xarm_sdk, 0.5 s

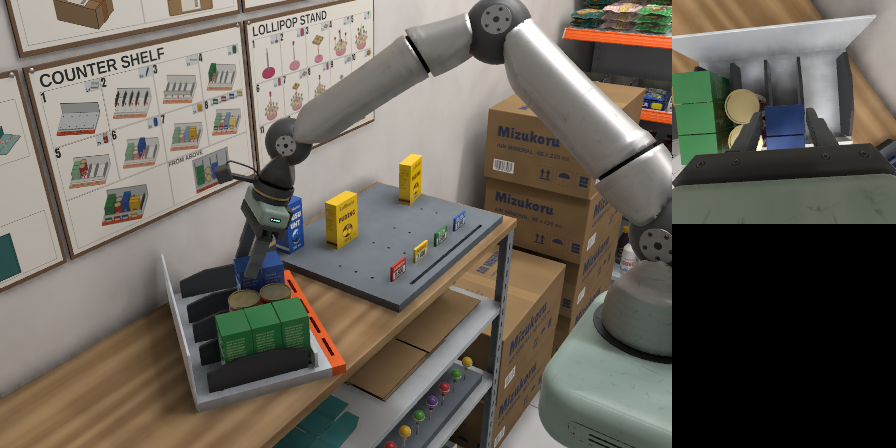R 640 241 136, 21 34 -92, 85 -52 0, 57. Base. Camera -77 885 688, 56 -69 -45, -79 -61 -3
arm.set_servo_cartesian([640.3, 240.9, 136.3, 179.9, -23.5, 58.5])
arm.set_gripper_position(438)
base.move(0.0, 0.0, 0.0)

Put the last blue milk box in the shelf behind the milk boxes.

arm.set_servo_cartesian([654.9, 211.5, 193.5, 179.8, -20.8, 44.4])
